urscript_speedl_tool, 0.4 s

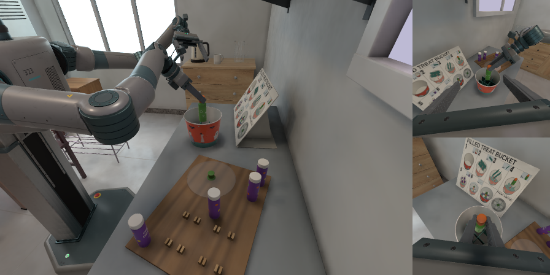R -33 319 772, 58 76 30, 45 0 -89, 26. L -65 192 995, 33 52 -79, -86 -18 -48, 128. Base. Camera 544, -2 57 82, 100 3 0

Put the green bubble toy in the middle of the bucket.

speedl(in_tool([-0.087, 0.001, 0.099, 0.00, 0.00, 0.00]), a=5) # right
rq_move(255) # right
speedl(in_tool([0.000, 0.000, 0.000, 0.00, 0.00, 0.00]), a=5) # left
rq_move(0) # left
set_base([0.000, 0.000, 0.000])
